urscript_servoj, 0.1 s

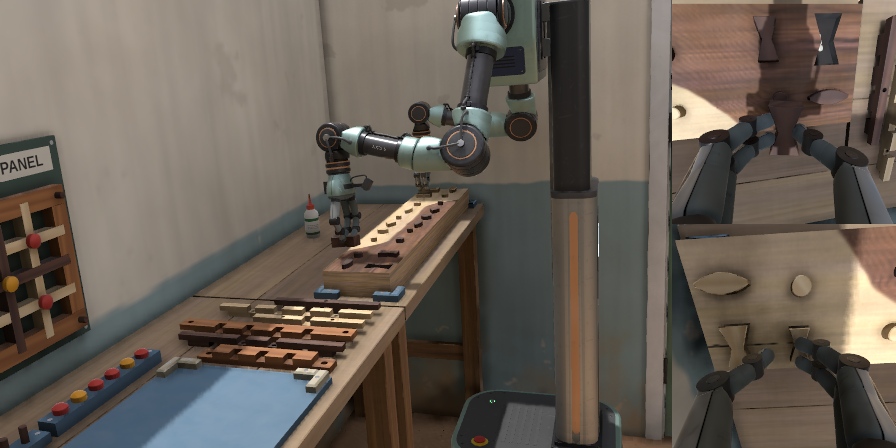R joints -9 15 114 16 -105 -83, 365 -293 98, -1 1 -100, 1 100 1, 21, tips 0 -19 145, 12 19 146, -12 19 146. L joints -1 27 105 21 -107 -92, 392 386 114, -7 12 -99, 12 99 11, 17, tips 0 17 145, 12 -18 146, -12 -17 147. Torso joints 863. Base. Camera -196 1896 534, 36 -90 -23, -93 -35 -9
servoj([-0.1506, 0.2643, 1.9901, 0.2773, -1.8306, -1.4451]) # right
rq_move(213) # right
set_thumb([0.000, -0.019, 0.145]) # right
set_index([0.012, 0.019, 0.146]) # right
set_middle([-0.012, 0.019, 0.146]) # right
servoj([-0.0216, 0.4690, 1.8372, 0.3665, -1.8666, -1.5989]) # left
rq_move(220) # left
set_thumb([0.000, 0.017, 0.145]) # left
set_index([0.012, -0.018, 0.146]) # left
set_middle([-0.012, -0.017, 0.147]) # left
set_torso([0.863])
set_base([0.000, 0.000, 0.0000])

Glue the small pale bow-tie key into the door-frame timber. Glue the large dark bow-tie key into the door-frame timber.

servoj([-0.1517, 0.2602, 1.9933, 0.2722, -1.8325, -1.4463]) # right
rq_move(212) # right
set_index([0.012, 0.018, 0.146]) # right
set_middle([-0.012, 0.020, 0.147]) # right
servoj([-0.0238, 0.4735, 1.8370, 0.3720, -1.8635, -1.5973]) # left
rq_move(249) # left
set_thumb([0.000, 0.012, 0.143]) # left
set_index([0.012, -0.014, 0.145]) # left
set_middle([-0.012, -0.013, 0.145]) # left
set_base([-0.001, 0.002, 0.0094])
